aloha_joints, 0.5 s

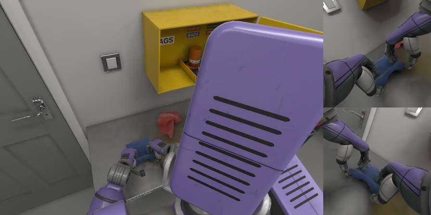R joints 44 32 -48 124 9 -67 48, 445 -25 35, 13 21 -97, 95 25 19, 41, tips 15 19 124, 21 75 125, 4 74 125, -13 75 122. L joints 30 25 -28 126 14 -67 28, 448 66 35, 14 -21 -97, -95 25 -19, 38, tips 14 -20 125, 21 -73 125, 4 -73 125, -13 -74 122. Torso joints 429. Base. Camera 19 119 824, 65 -28 -70, -38 -92 2
[0.521, 0.439, -0.482, 2.195, 0.244, -1.174, 0.480, 0.40, 0.014, -0.020, 0.125, 0.021, -0.073, 0.125, 0.004, -0.073, 0.125, -0.013, -0.074, 0.122, 0.762, 0.559, -0.839, 2.169, 0.156, -1.178, 0.844, 0.42, 0.015, 0.019, 0.124, 0.021, 0.075, 0.125, 0.004, 0.074, 0.125, -0.013, 0.075, 0.122, 0.429, 0.000, 0.000, 0.000]

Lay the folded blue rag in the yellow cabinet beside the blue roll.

[0.497, 0.436, -0.488, 2.148, 0.228, -1.109, 0.471, 0.39, 0.015, -0.020, 0.124, 0.021, -0.073, 0.125, 0.004, -0.073, 0.125, -0.013, -0.073, 0.122, 0.735, 0.555, -0.846, 2.121, 0.128, -1.118, 0.844, 0.42, 0.015, 0.019, 0.124, 0.021, 0.075, 0.125, 0.004, 0.075, 0.125, -0.012, 0.075, 0.121, 0.429, 0.000, 0.000, 0.000]
